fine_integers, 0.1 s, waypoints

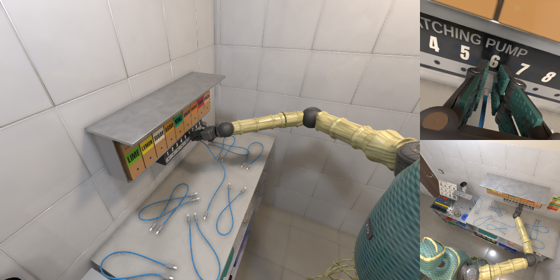R 1006 -366 248, 91 0 -42, 0 -100 -1, 16. Base. Camera 462 489 919, 37 -73 -57, -90 -44 -2
100624,-36561,24839,-26432,80,-16864,1560,0,0,0

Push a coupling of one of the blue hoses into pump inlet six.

102477,-36769,24525,-26404,90,-17132,0,19,0,4
